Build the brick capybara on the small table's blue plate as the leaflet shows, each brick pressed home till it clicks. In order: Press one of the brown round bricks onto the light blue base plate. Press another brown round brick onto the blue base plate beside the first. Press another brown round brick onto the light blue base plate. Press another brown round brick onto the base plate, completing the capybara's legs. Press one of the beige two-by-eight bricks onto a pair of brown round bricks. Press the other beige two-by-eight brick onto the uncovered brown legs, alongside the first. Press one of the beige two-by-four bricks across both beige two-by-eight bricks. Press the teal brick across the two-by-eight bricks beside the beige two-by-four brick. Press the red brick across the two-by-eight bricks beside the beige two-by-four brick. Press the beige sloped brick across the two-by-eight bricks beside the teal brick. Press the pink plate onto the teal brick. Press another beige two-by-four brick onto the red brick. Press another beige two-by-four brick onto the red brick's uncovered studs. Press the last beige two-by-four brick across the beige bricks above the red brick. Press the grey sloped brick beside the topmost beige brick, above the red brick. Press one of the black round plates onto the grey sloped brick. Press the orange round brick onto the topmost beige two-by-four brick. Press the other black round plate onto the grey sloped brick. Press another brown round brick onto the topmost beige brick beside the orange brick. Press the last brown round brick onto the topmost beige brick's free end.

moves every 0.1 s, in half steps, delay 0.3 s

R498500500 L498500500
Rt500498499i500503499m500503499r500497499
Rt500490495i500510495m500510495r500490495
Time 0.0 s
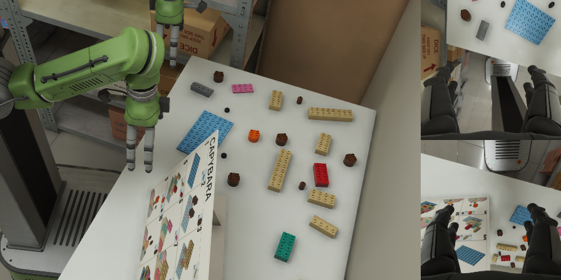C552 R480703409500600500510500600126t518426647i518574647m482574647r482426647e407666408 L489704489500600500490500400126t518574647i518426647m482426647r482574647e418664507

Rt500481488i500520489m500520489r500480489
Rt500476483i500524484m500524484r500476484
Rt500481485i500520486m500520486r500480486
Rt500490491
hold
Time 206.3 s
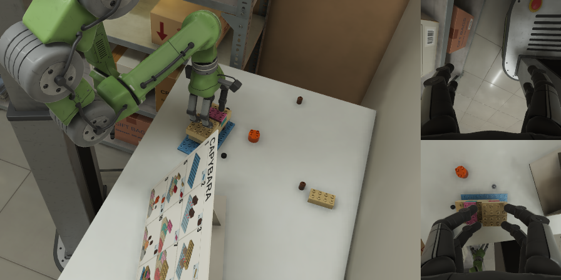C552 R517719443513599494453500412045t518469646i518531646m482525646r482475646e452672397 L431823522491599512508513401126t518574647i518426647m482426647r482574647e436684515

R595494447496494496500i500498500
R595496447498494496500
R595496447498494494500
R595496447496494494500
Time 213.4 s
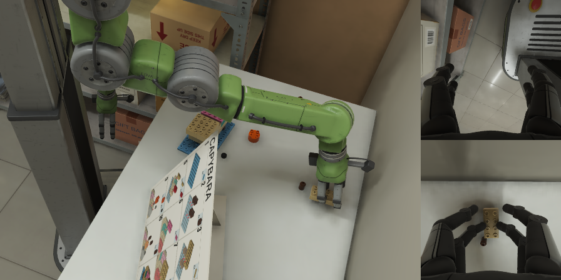C552 R593739401525597491468500405042t518470646i518529646m482518645r482483645e504656409 L431823522491599512507513401126t518574647i518426647m482426647r482574647e436684515

R500430500e496468500
R500454500
R500478500
hold
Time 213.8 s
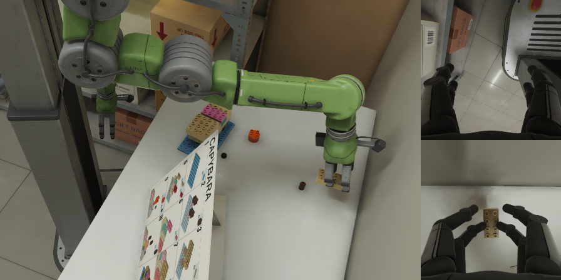C552 R593720401525596491468500405042t518470646i518529646m482518645r482483645e501650409 L431823522491599512507513401126t518574647i518426647m482426647r482574647e437684515

hold
R484490508
R466484518e466516506
R442488533500504500500e442534509
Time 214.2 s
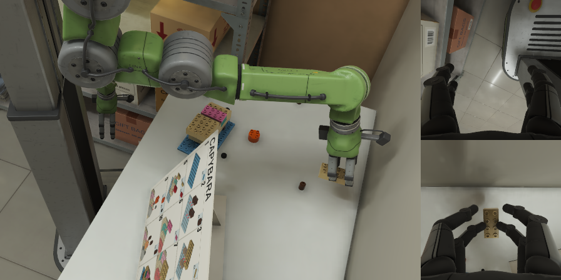C552 R593716401525597491468500405042t518470646i518529646m482518645r482483645e501648409 L431823522491599512507513401126t518574647i518426647m482426647r482574647e437684515

R421494547500506500500e424542511
R409496553500506500500e416540509
R405498555500506500500e416534505
R405502555500506502500e418524499 Le506500498
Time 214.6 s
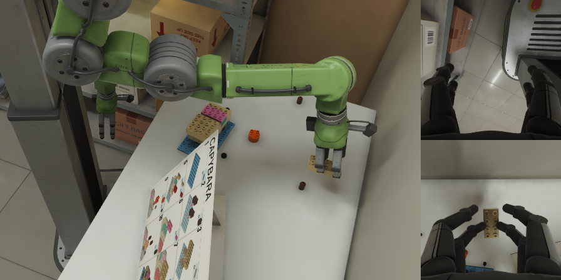C552 R584714406525596491466500406042t518470646i518529646m482518645r482483645e493651410 L431823522491599512508513401126t518574647i518426647m482426647r482574647e436684515

R405504555500506502500
R407504555500506502500e426510487
R407502555502506502500e434514481
R405502555502506502500e442520475
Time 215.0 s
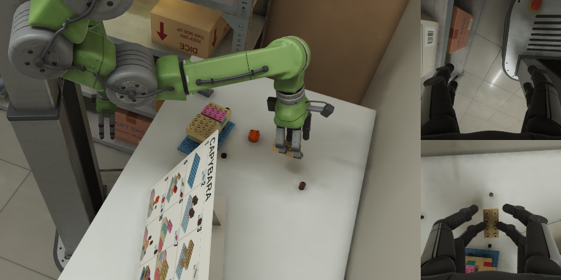C552 R564714418525596489462499407042t518470646i518529646m482518645r482483645e475658412 L431823522491599512508513401126t518574647i518426647m482426647r482574647e436684515

R405504555500508502500e452524469 Le504500498
R407504555500508502500e464528464
R407508555500506502500e476526460
R411516553500506502500e488520460 Le502500500
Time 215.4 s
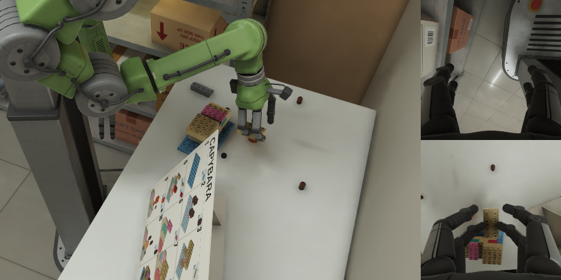C552 R543714430525596488458500409042t518470646i518529646m482518645r482483645e459661407 L431823522491599512507513401126t518574647i518426647m482426647r482574647e436684515

R421522547502506502500e498520466
R448528533e504518478
R472530518500502502500
R488520508
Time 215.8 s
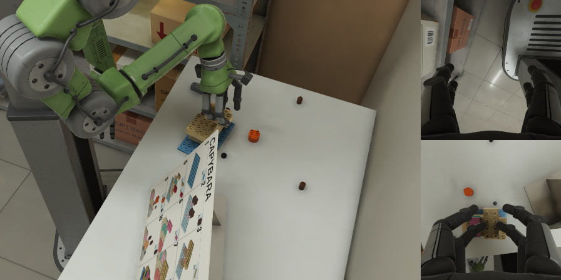C552 R525715441524596487454499411042t518470646i518529646m482518645r482483645e453667399 L431823522491599512508513401126t518574647i518426647m482426647r482574647e436684515

hold
R502502500502500502500
hold
R500500500
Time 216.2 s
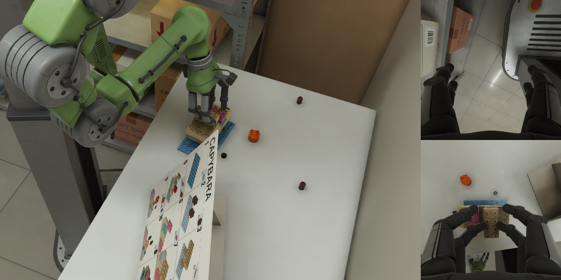C552 R518720445524596486452499412042t518470646i518529646m482518645r482483645e454669395 L431823522491599512507513401126t518574647i518426647m482426647r482574647e436684515

hold
R500506500
R502512500500500502500
R502512500
R502510500
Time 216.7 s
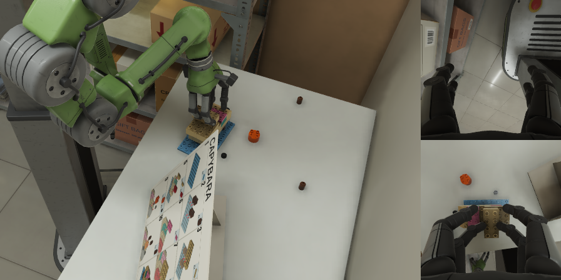C552 R518721445523597487452500412042t518470646i518529646m482518645r482483645e454669395 L431823522491599512508513401126t518574647i518426647m482426647r482574647e436684515

R500508500
R500510498
R500516496
R500522494
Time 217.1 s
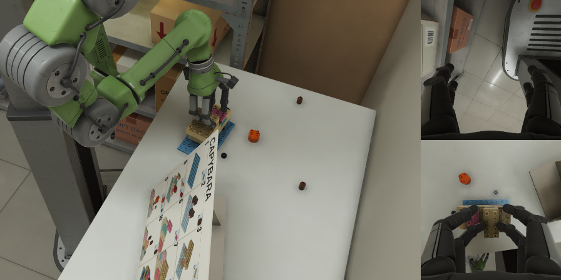C552 R518723445522597487452499412042t518470646i518529646m482518645r482483645e454670396 L431823522491599512508513401126t518574647i518426647m482426647r482574647e436684515

R498530492
R498534490
R498530490
hold
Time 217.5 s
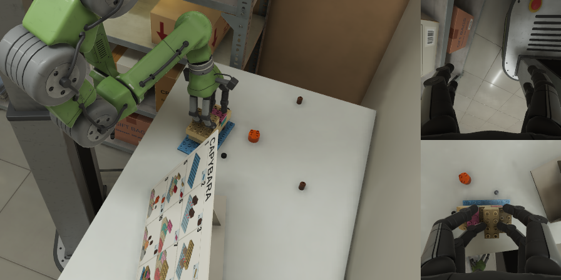C552 R518724446522597488452500412042t518470646i518529646m482519644r482483644e454670396 L431822522492599512508513401126t518574647i518426647m482426647r482574647e436684515

hold
R498512496m500492498r500508498
R498500500m500500501r500501500
R500496502t500499500i500501500m500501500r500499500
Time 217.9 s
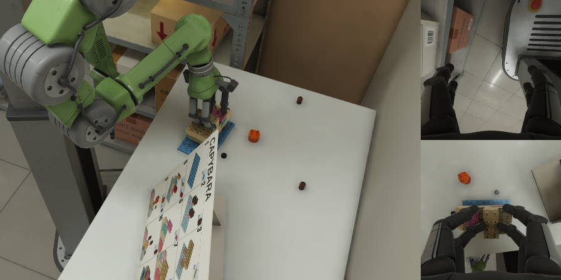C552 R518725445522597489452501412042t518470646i518529646m482518643r482482643e453671396 L431823522492599512508512401126t518574647i518426647m482426647r482574647e436684515

R500496502t500498500i500502500m500502500r500498500
R500494500500500498500t500497500i500503500m500503500r500497500
R500492500t500496500i500504500m500506500r500494501
R500478500t500491500i500509500m500515502r500484502
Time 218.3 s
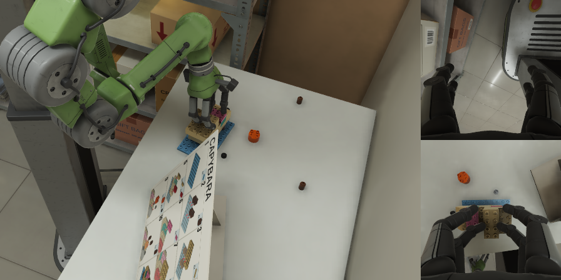C552 R518725445521597487452499412042t518470646i518529646m482518643r482482643e454671396 L431823522491599512507513401126t518574647i518426647m482426647r482574647e435684515

R500466504500498500500t500486500i500514500m500521503r500478503
R498462520500482502500t500489500m500519502r500480502
R498464540500466504500t500494500m500513501
R497484558500452504500
